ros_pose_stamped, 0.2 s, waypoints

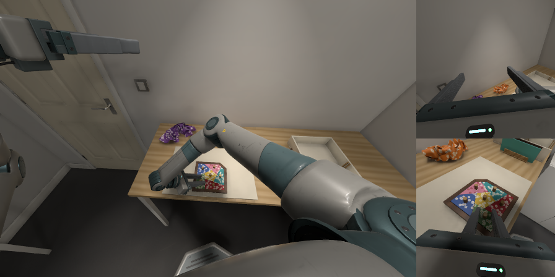R 493 -92 913, 13 -74 -66, -98 -17 0, 34. L 552 77 1558, 67 -70 -24, -72 -69 2, 128. Camera 133 -21 1638, 66 -20 -73, -29 -96 0
right_pose: {position: {x: 0.4933, y: -0.0919, z: 0.9134}, orientation: {x: 0.698, y: -0.585, z: 0.316, w: 0.267}}
right_gripper: {position: 0.0339}
left_pose: {position: {x: 0.5516, y: 0.0772, z: 1.5577}, orientation: {x: 0.727, y: -0.304, z: 0.564, w: 0.249}}
left_gripper: {position: 0.1280}

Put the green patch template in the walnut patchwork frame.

right_pose: {position: {x: 0.4871, y: -0.0923, z: 0.9429}, orientation: {x: 0.698, y: -0.585, z: 0.316, w: 0.266}}
